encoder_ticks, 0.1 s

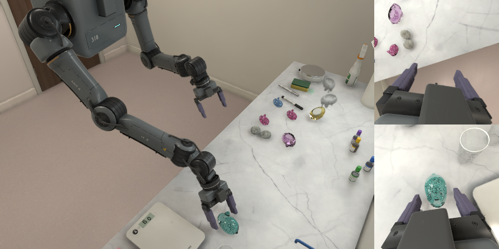R joints 38 4 -16 41 12 -48 27, 727 -281 28, 52 -23 -82, -40 -91 0, 83. L joints 3 9 -22 111 1 -85 -18, 503 136 133, 47 -3 -88, -59 -76 -29, 94. Torso joints 638. Base. Camera 863 -831 928, -34 67 -65, 89 46 0
2483,2088,1863,2512,2184,1499,2354,83,2087,2146,1797,3316,2059,1080,1839,94,638,0,0,2048

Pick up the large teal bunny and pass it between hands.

2499,2083,1865,2470,2177,1524,2360,83,2087,2145,1798,3316,2059,1080,1838,94,638,0,0,2048
